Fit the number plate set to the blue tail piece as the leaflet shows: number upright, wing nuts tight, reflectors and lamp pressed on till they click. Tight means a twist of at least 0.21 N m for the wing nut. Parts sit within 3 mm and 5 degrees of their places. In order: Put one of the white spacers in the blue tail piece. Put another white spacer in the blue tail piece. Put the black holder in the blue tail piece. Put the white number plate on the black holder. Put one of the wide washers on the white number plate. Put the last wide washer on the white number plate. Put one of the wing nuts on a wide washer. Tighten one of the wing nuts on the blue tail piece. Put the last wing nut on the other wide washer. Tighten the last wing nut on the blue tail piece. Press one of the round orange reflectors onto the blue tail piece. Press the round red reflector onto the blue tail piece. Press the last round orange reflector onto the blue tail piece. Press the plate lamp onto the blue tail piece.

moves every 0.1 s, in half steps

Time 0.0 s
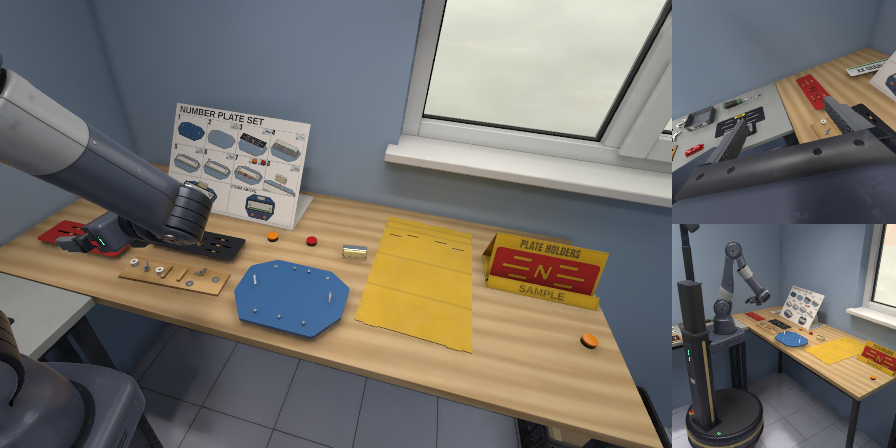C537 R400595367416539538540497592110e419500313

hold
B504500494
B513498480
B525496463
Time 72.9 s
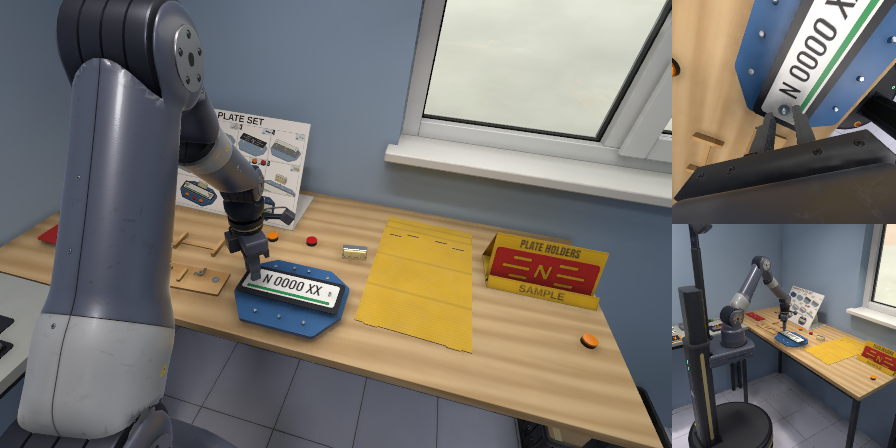C537 R460642387500600499552499415027e456518333

R429492507500486500500
R414512508500482500500
R420522508501482501500
R432520507501486501500
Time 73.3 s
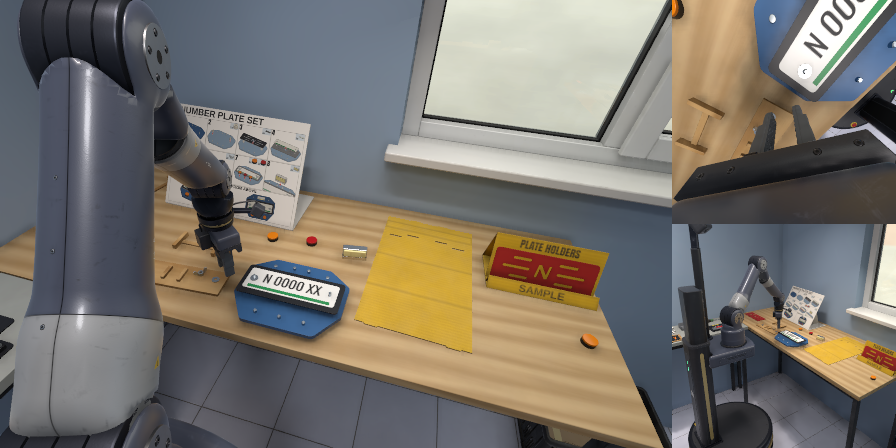C537 R443643389500600499562499422027e447520335

R448516505501492501500
R473508502501496501500
R493500499
hold
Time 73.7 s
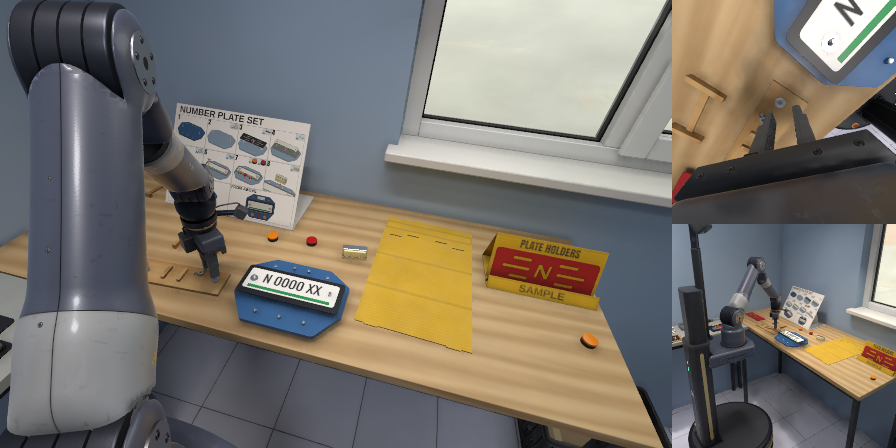C537 R436646390500600500565500424027e443522336

hold
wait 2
R501512501500500500503
R503526506
R504528507
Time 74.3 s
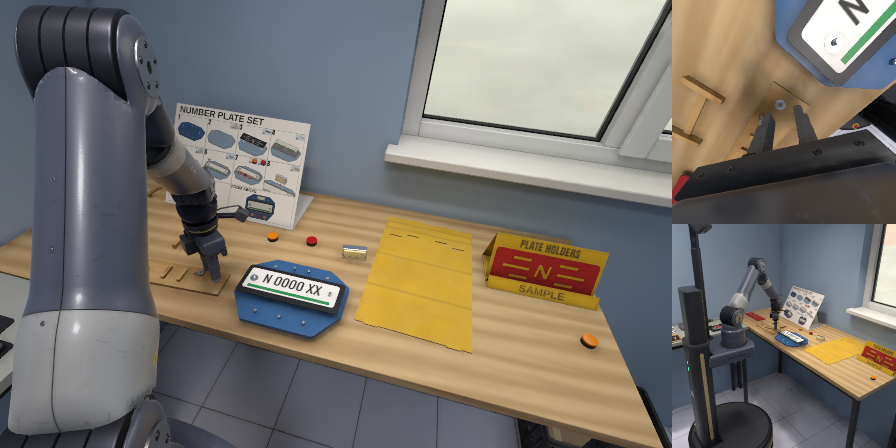C537 R436648391500600500565500424030e443523338

R503522506
R501518501
R501516501
R501514501
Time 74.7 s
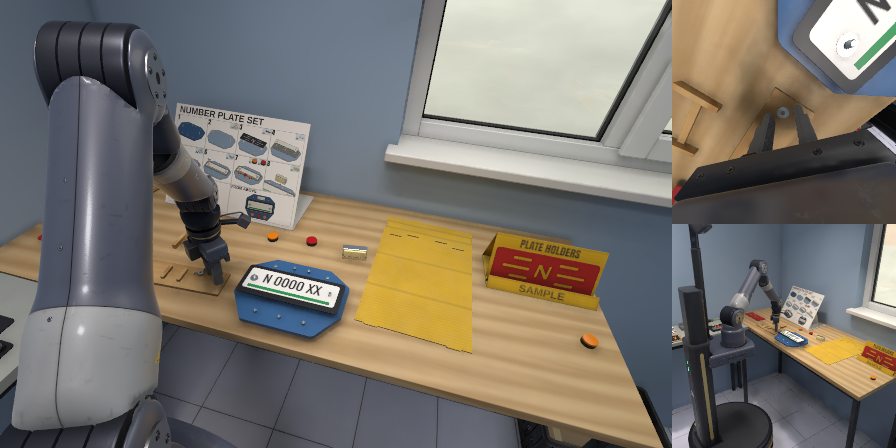C537 R436653392500600500565500424030e443527341

R501510499
hold
hold
R501500499500500500470
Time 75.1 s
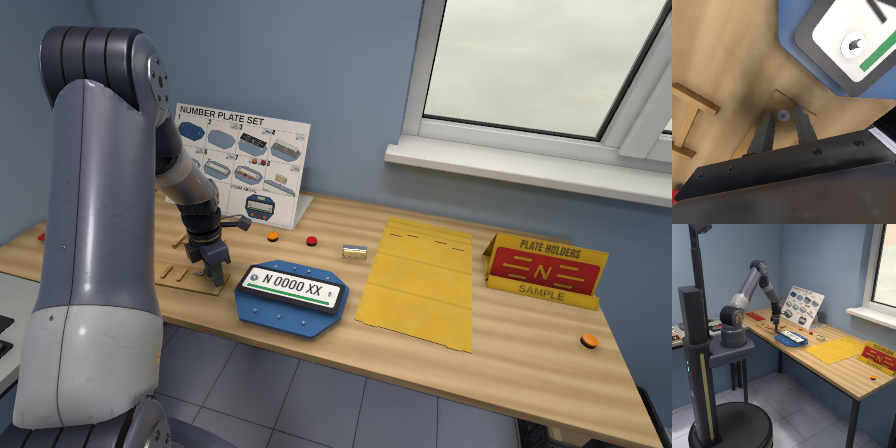C537 R436655392500600500565500424030e443527342

hold
hold
hold
hold
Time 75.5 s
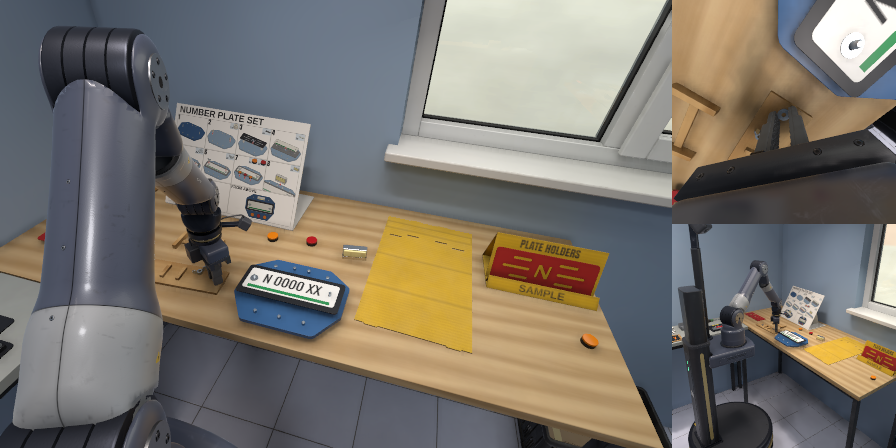C537 R436655392500600500565500424016e443528342

hold
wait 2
R501476499
R503454497503502500500
R517440494510506496500
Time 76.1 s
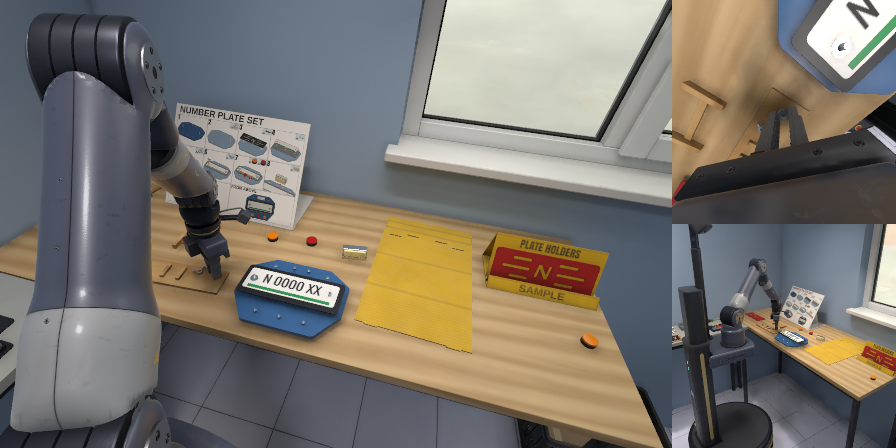C537 R437648392501600502564501423016e443525339

R537434488518510490500
R556434485528514483500
R569438481535518475500
R579444479539520471500
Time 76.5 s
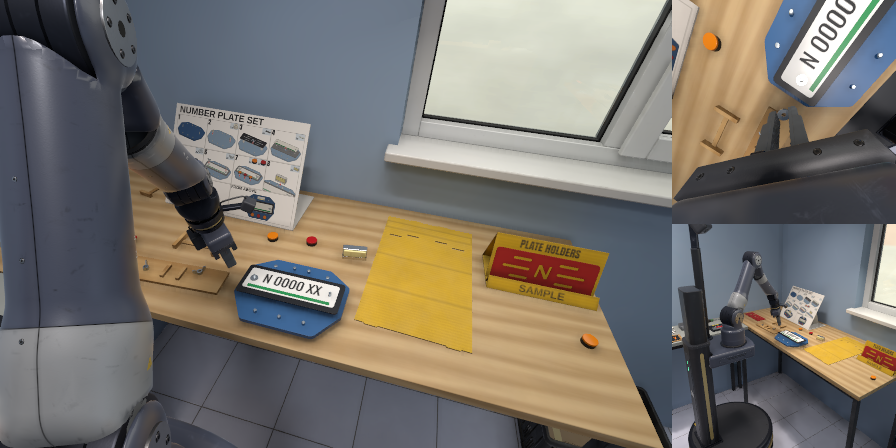C537 R450634388517596523556510418016e446513325

R587454476538522473500
R597470474524524481500
R607484473506526494500
R610500473486528509500
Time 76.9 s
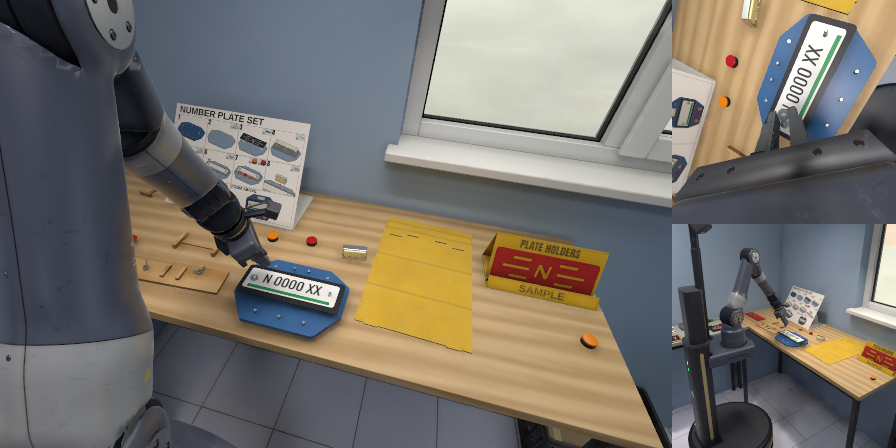C537 R471629383531590530541516410016e451507316

R604514473475526523500
R590524476471520533500
R579530479471516536500
R568534482476514530500
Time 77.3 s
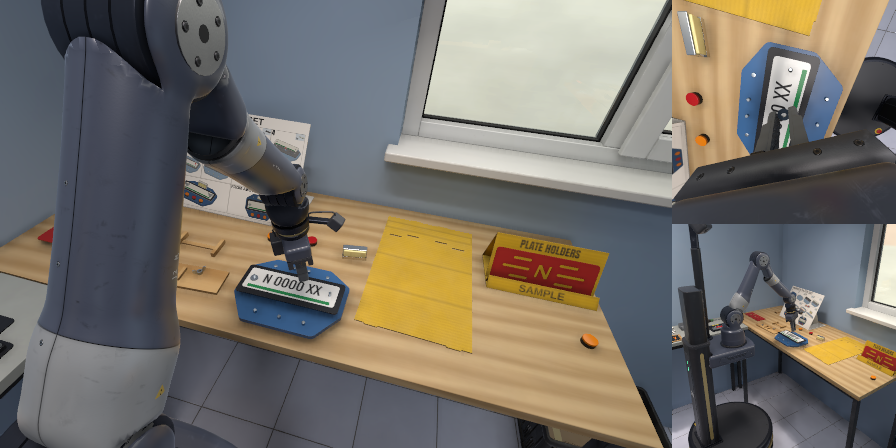C537 R490635378510599506524503403016e465511321

R558534484483510523500
R548530485490508516500
R538524489494506509500
R520512494
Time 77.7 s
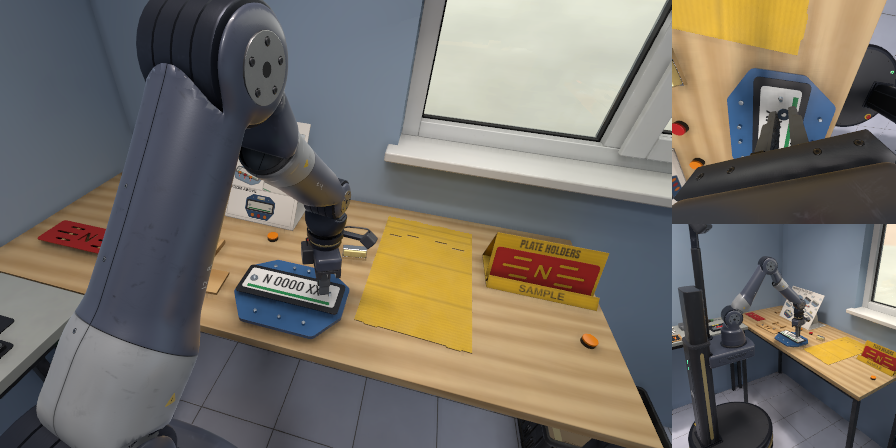C537 R500641376500600499519499402016e476518326

R506502497
hold
hold
R508502500
R517506503
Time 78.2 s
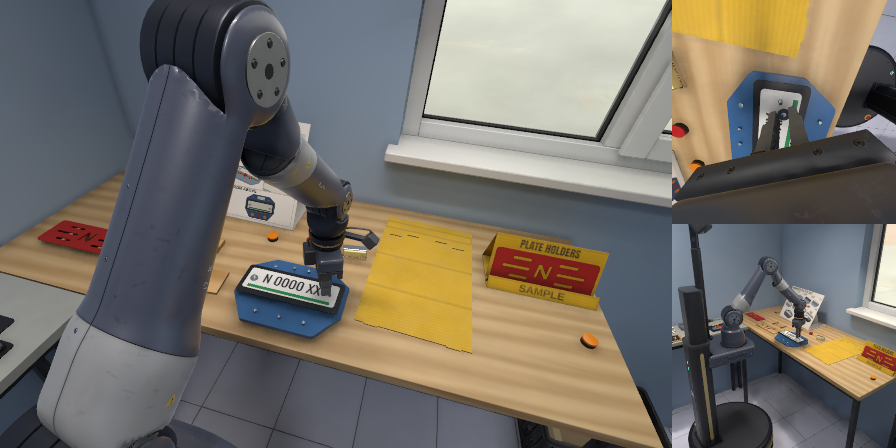C537 R501641376500600499519499402016e477518327

R516510501
R510510501
R504506501
hold
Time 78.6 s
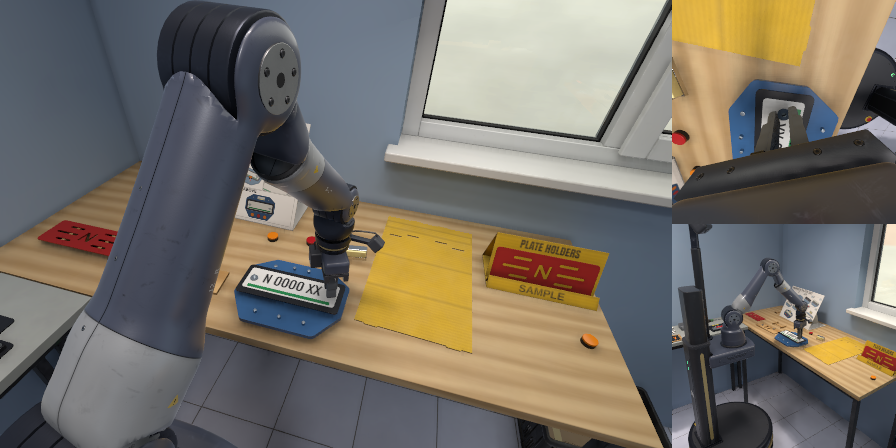C537 R503643376500600499519499402016e479520328

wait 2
R499500499
R499504499
R499508499
R499510499
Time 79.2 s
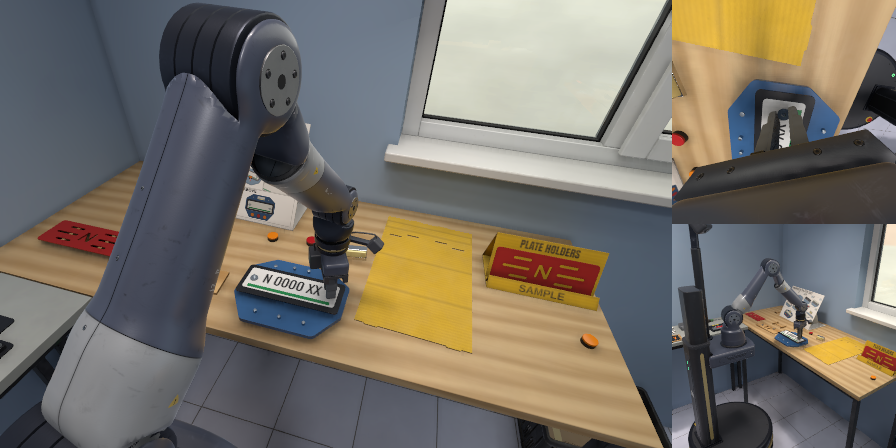C537 R503644376500600499519499402016e479520329

R500510497
R500510497
hold
R499502499
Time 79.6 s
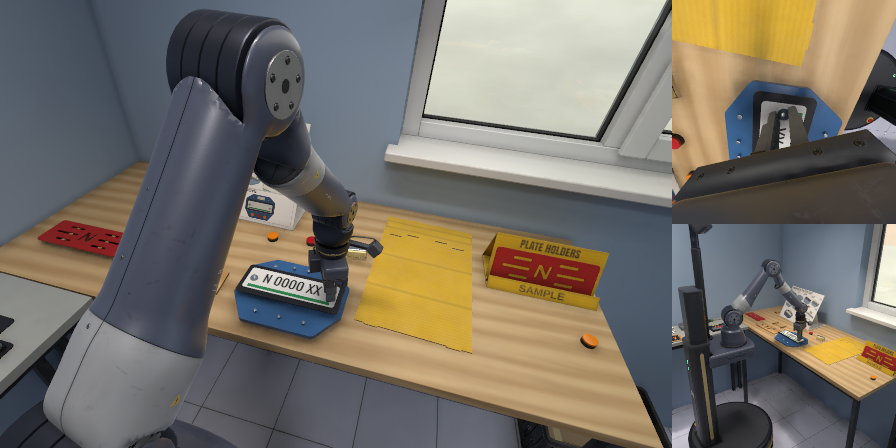C537 R503647376500600499519499402016e479521330

hold
hold
hold
R500498497500500500511
hold
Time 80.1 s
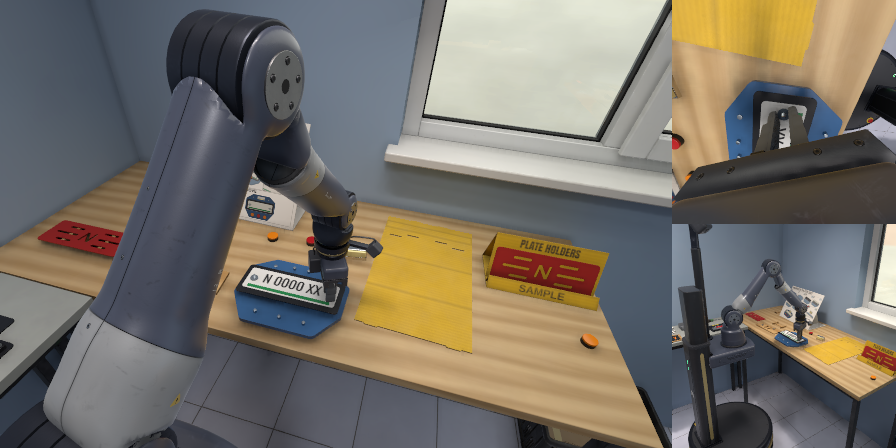C537 R503647376500600499519499402020e479521330

hold
R500500500
hold
hold
hold
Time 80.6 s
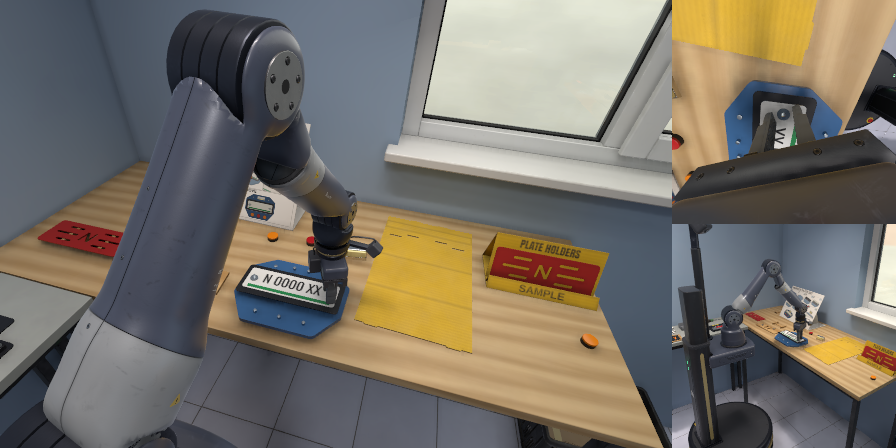C537 R503647376500600499519499402027e479522330

R501476499
R496454499
R469452503503500497500
R438462509506500491500
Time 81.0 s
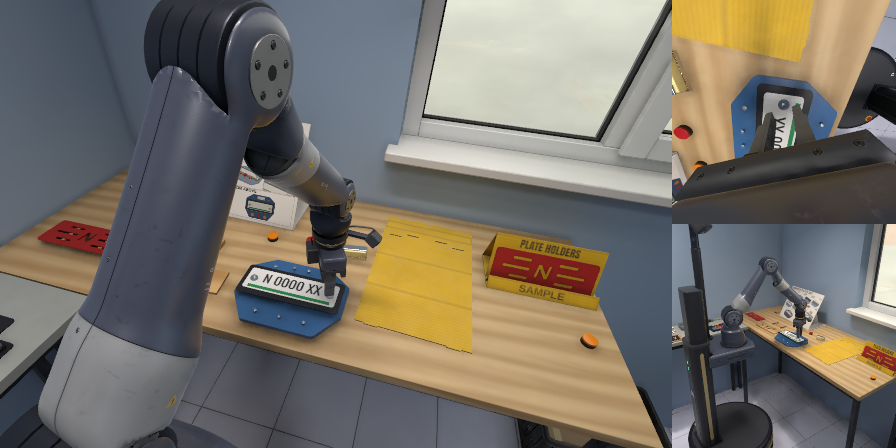C537 R500640377501600500519499402027e476517326

R411472514511500486500
R394482520517500483500
R389488520521500481500
R386492520525500480500
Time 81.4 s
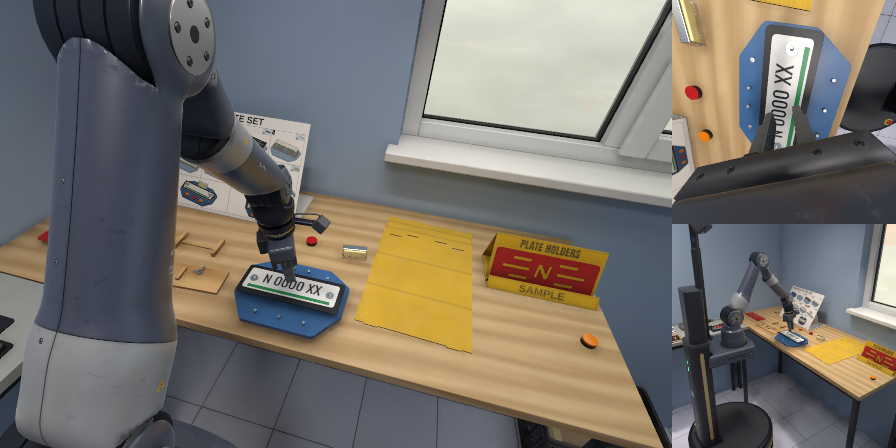C537 R478635381514598511520508402027e460511322

R386494520528500485500
R383494520525498491500
R383496520520498500500
R383500520513498507500
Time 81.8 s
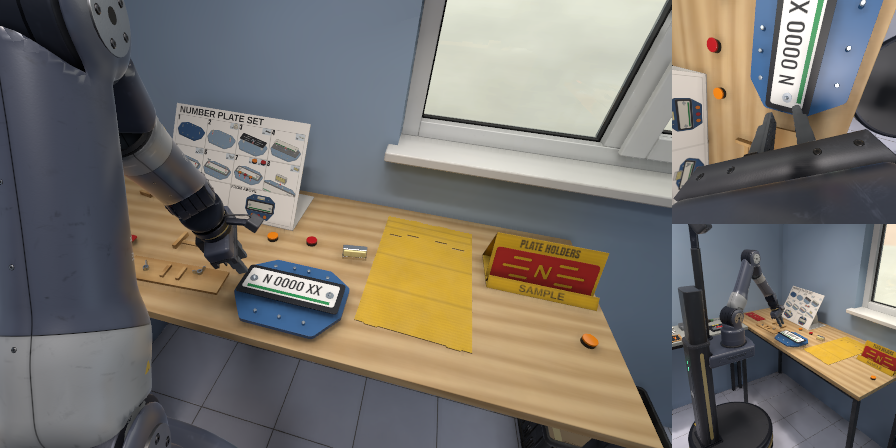C537 R453634386522593529522524406027e446510321

R383504520502500513500
R382506522490500519500
R382510522481498520500
R382514522473498519500
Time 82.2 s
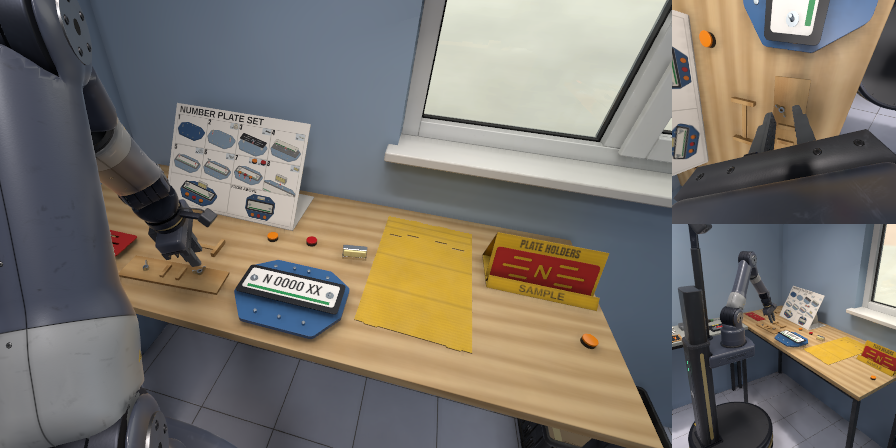C537 R426636390512596524520522405027e436514325

R384518522471500519500
R391522520473500516500
R406522517478500512500
R420518514485500507500
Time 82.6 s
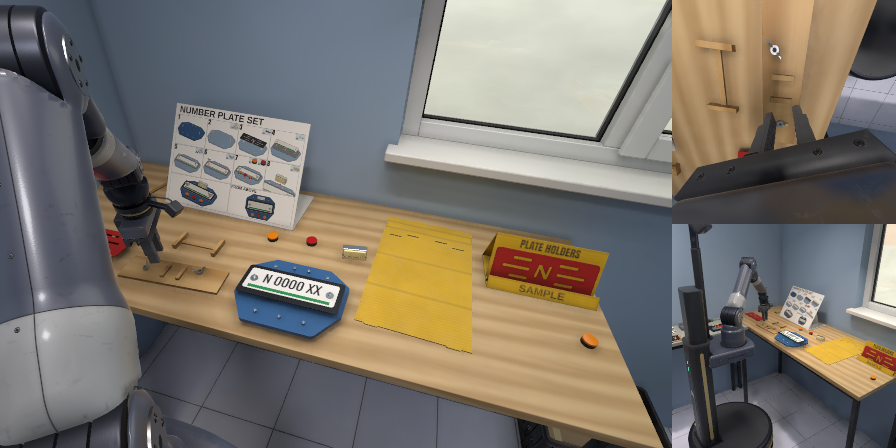C537 R402640395502600505519504402027e426524335

R438514509490500504500
R453510508
R475506503499500501500
hold
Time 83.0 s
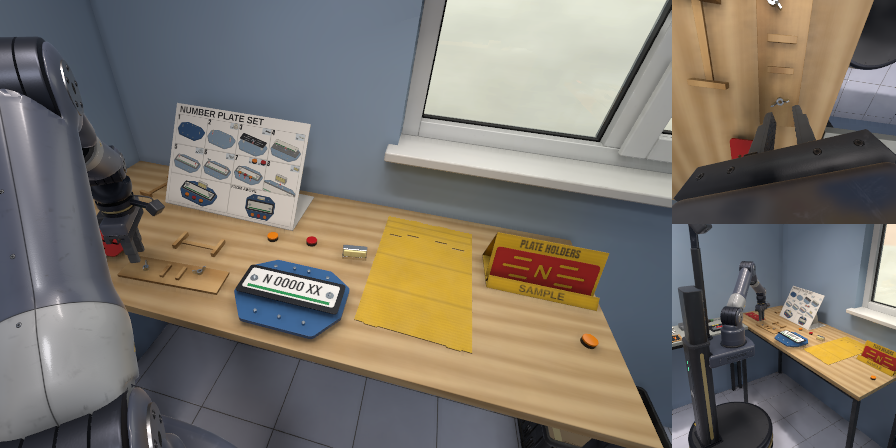C537 R391643397500600500519500402027e421530338

hold
hold
hold
hold
R503498500
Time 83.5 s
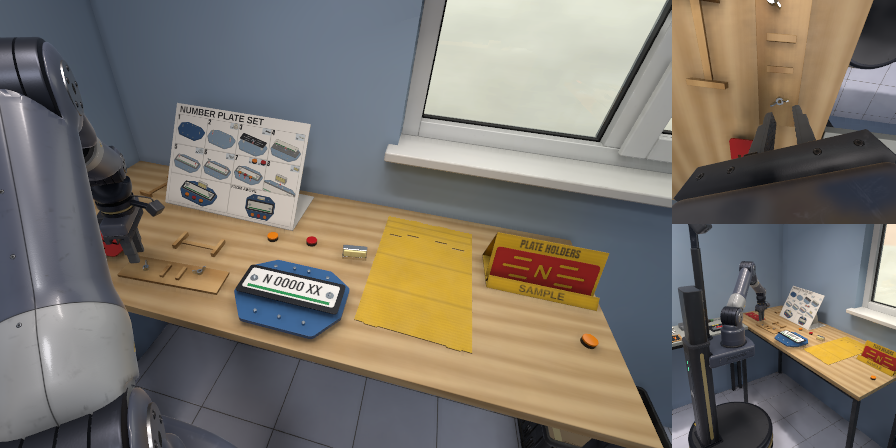C537 R392643397500600500519500402027e421530338

hold
hold
hold
R506510503500498500516
R509524506
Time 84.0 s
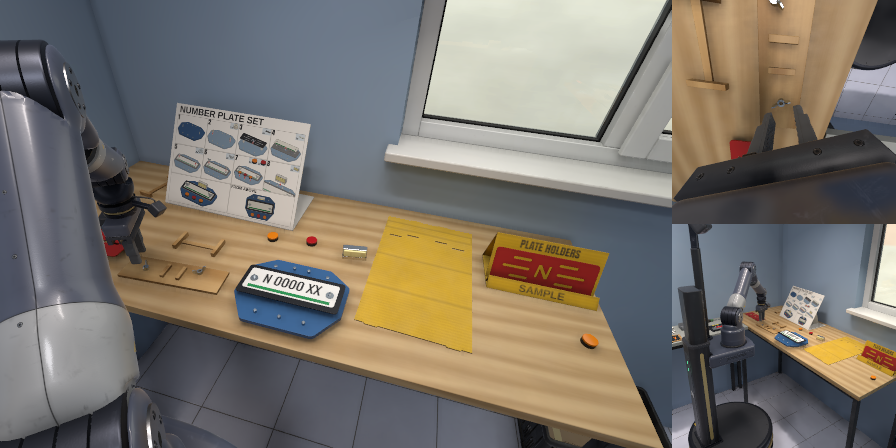C537 R392645398500600500520500402034e421531339

R507528504
R504524504500498500500
R501520501
R501516499
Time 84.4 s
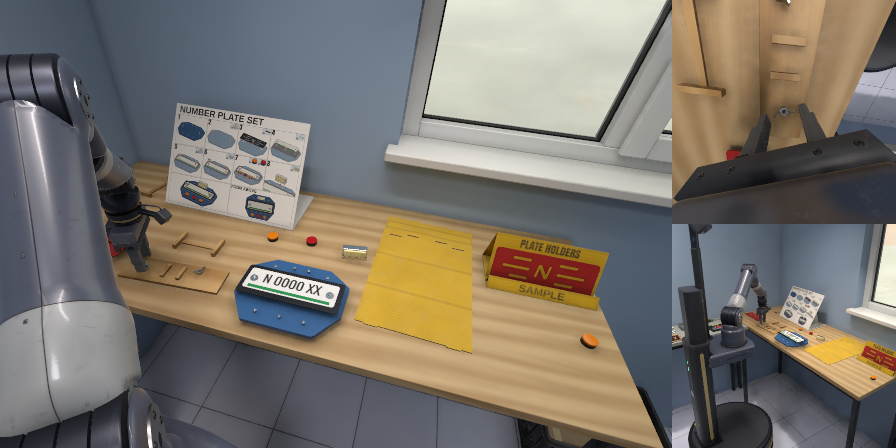C537 R393650399500600500521500402043e420535341

R501512499
R501510499
hold
hold
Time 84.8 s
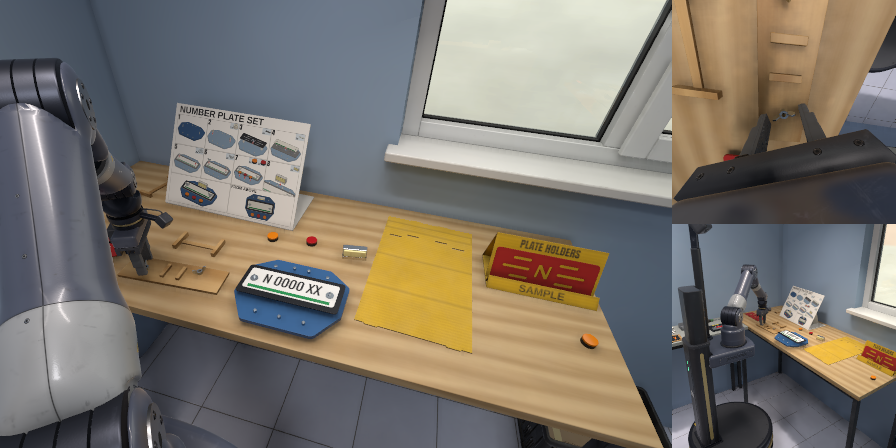C537 R393652398500600500521500402043e420536342

hold
hold
R501498499500500500460
R501498499500500500460
R501498499500500500463
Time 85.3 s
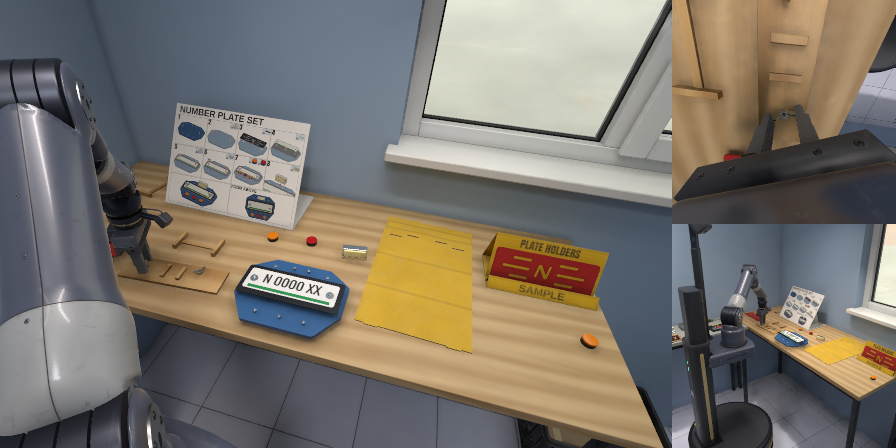C537 R393652399500600500521500402031e420536342

hold
hold
hold
R501474499501502501500
R506448497504506501500
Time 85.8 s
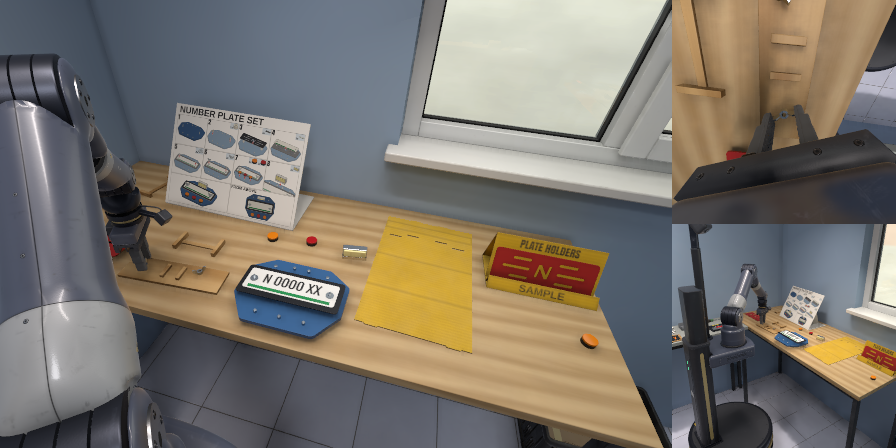C537 R393648399500600501520501402031e420535342

R525432494514514497500
R545432491524522495500
R559434491535528495500
R569440489542534494500
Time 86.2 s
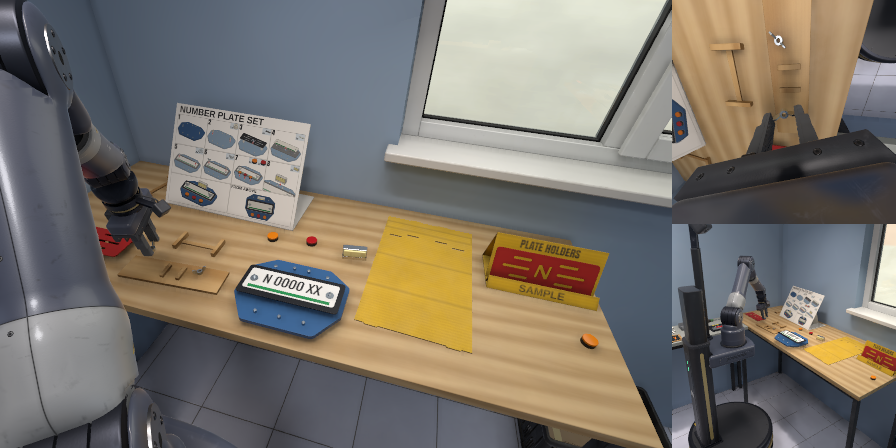C537 R403634397505598522502521402031e426521330

R576450487545538494500
R580460486541540495500
R593472487528546502500
R606484486513550510500
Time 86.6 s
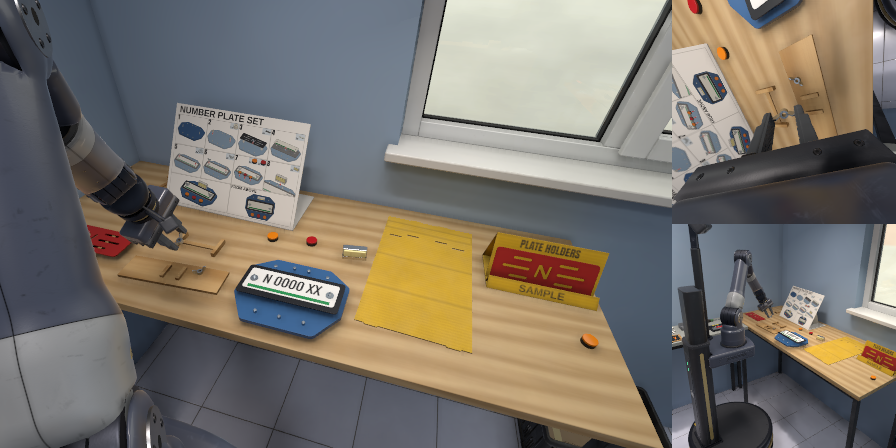C537 R422627394516589542472545415031e433511319

R606498486492548514500
R599510487475546520500
R586522489466540523500
R579530487464534526500
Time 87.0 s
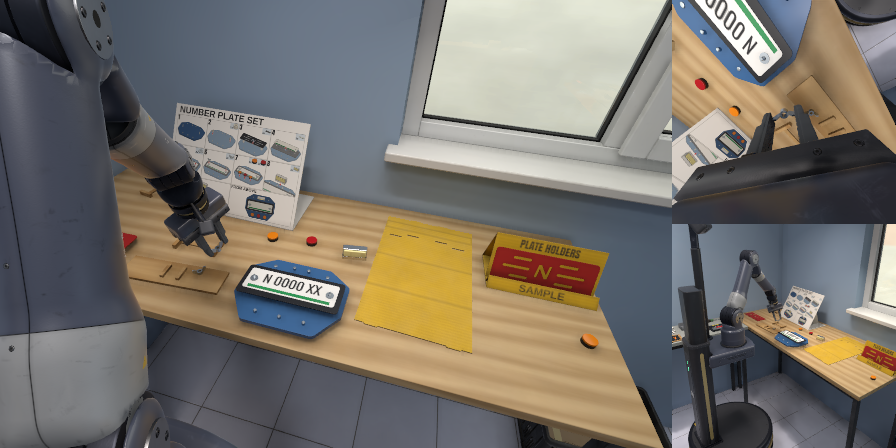C537 R443630392512597519440522424031e443511322

R572534489468528525500
R565534490473524519500
R554532491483520512500
R544526492492514506500
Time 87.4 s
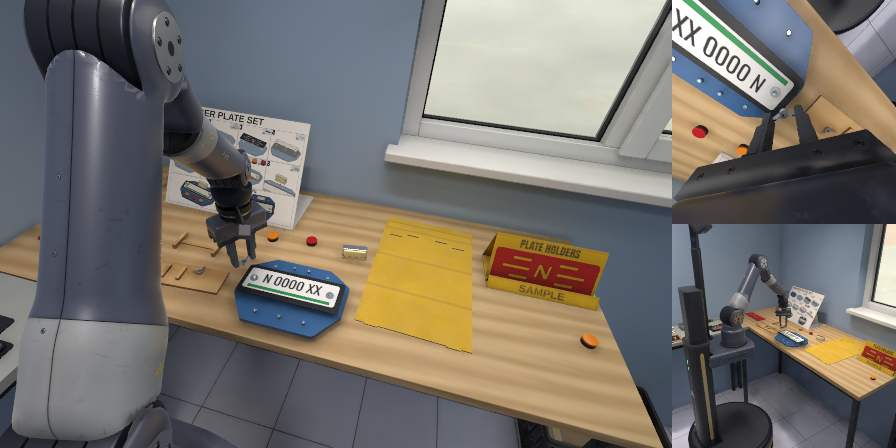C537 R456637390501600501425501433031e453517331

R525514494496506501500
R508504497
R501500499500500500500
hold
hold
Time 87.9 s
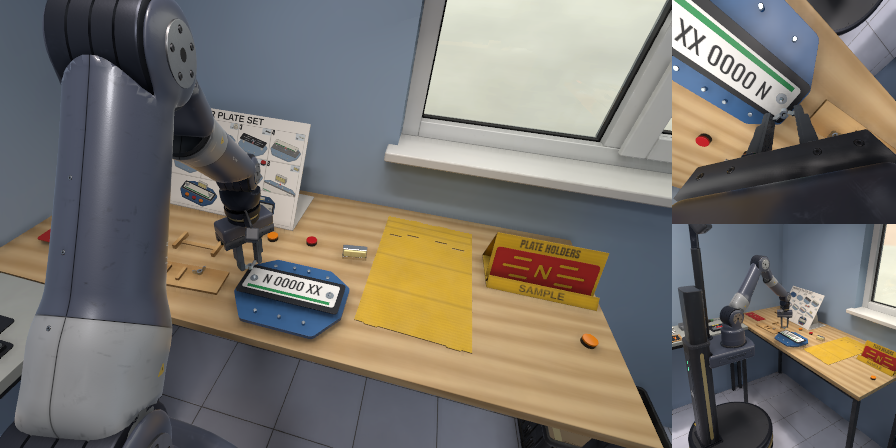C537 R458639390500600499424500435031e455518332

R507500490
R512504484
R513508487
R508510491
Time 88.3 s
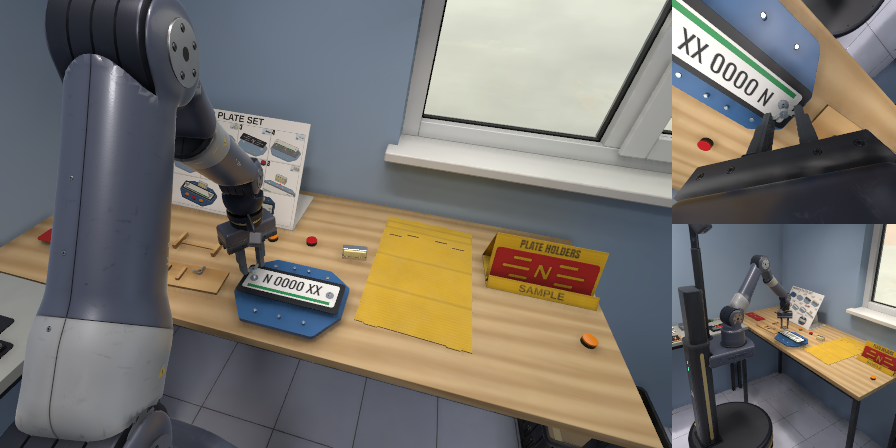C537 R460640388500600499424500435031e456518332

R504506496
hold
hold
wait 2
R501500499
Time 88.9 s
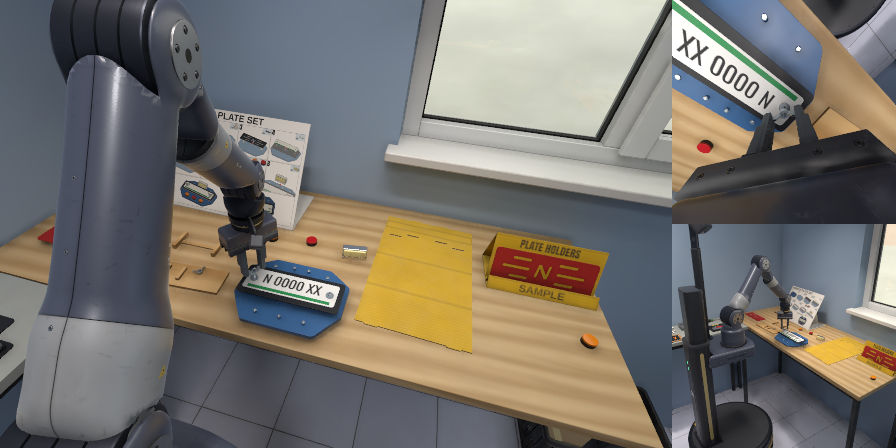C537 R460641387500600499424500435031e456518332

R501504499
R503506497
R500508497
R500508497
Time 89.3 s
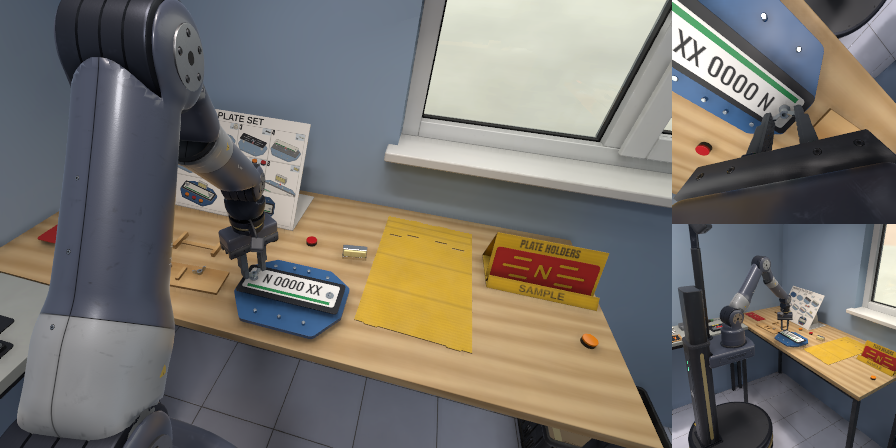C537 R460643387500600499424500435031e456519333

R501508499
R501508499
hold
R501498499
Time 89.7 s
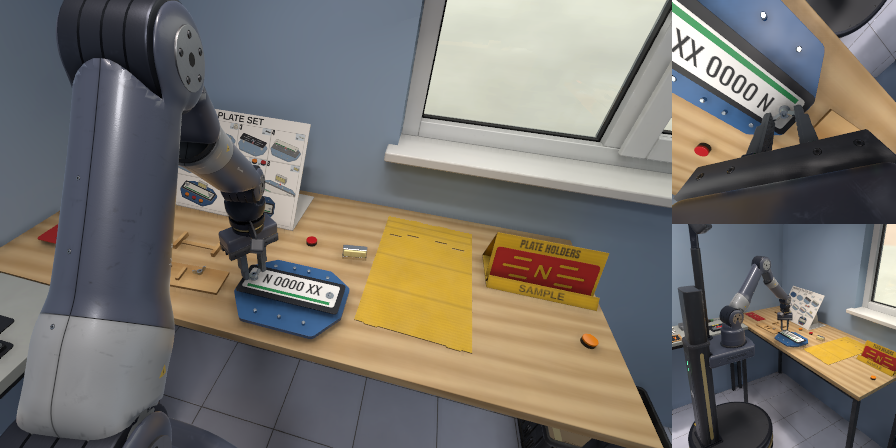C537 R460643387500600499424500435031e456519334

hold
hold
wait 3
R501498499500500500513
hold
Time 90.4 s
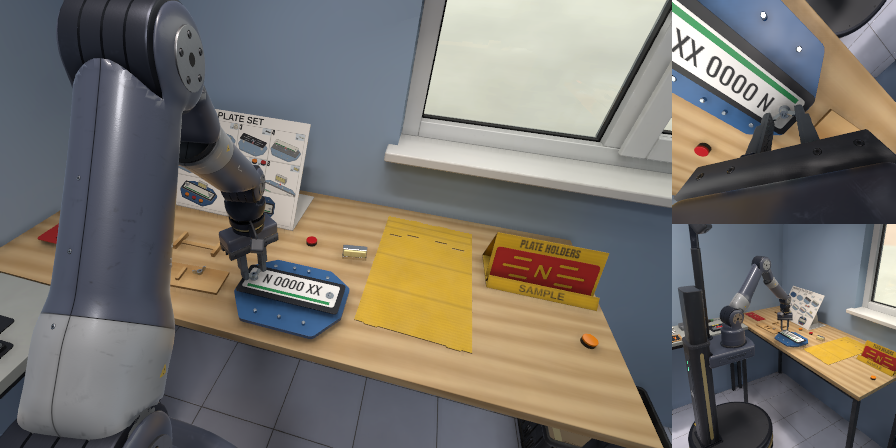C537 R460643387500600499424500435037e456519334

hold
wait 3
R500500497
R504500496
R522500488
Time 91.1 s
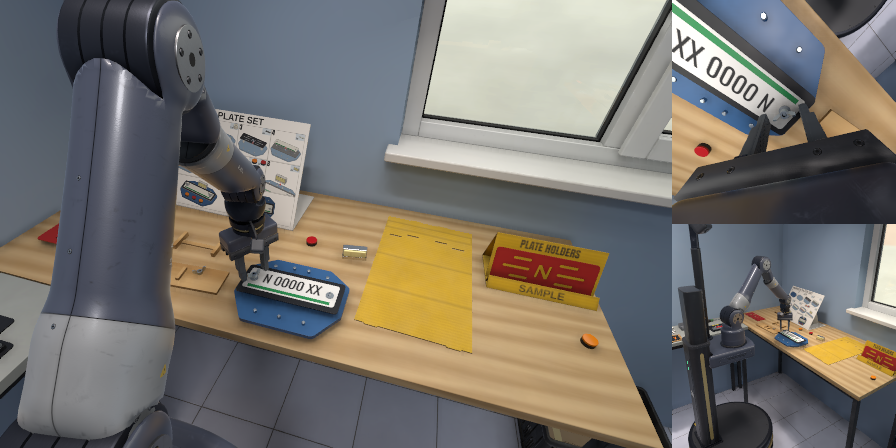C537 R461643387500600499424500435044e456519334

R539500482
R528500491
R509500506
R495500511
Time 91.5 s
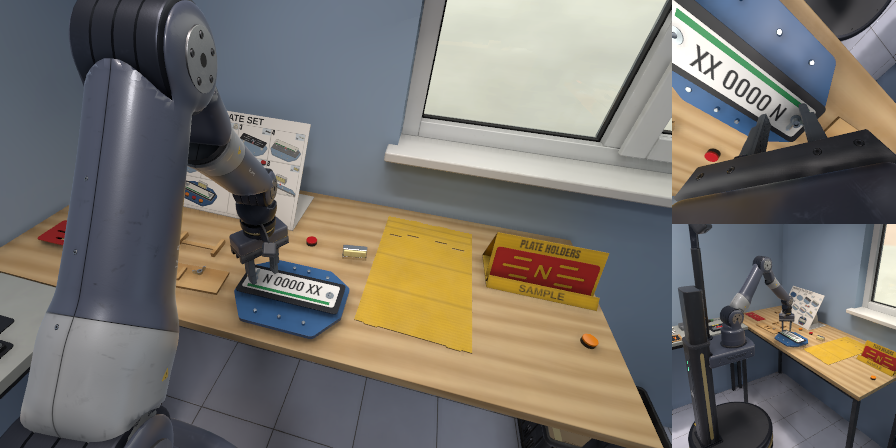C537 R466643386500600499424500435044e459519333

R485500510
R479498513500494500500
R478498517500490500500
R479500524500488500500
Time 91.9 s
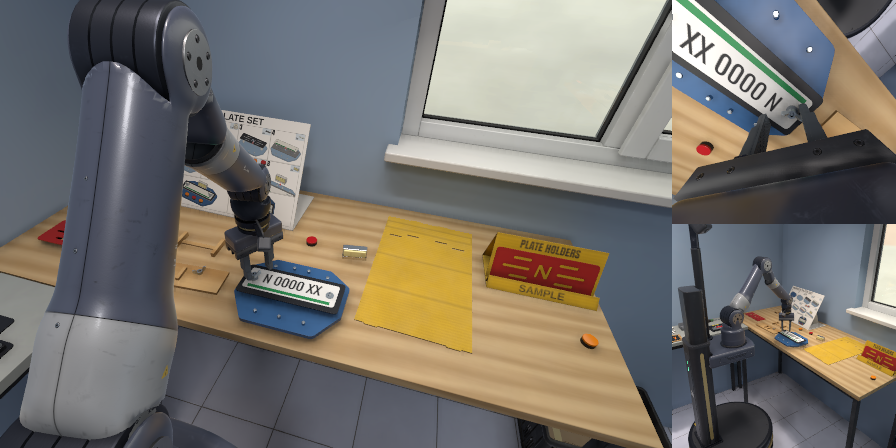C537 R462643389500600499427500432044e457520335

R485500527500486500500
R495498526501486501500
R502498524501486501500
R509500520500486500500
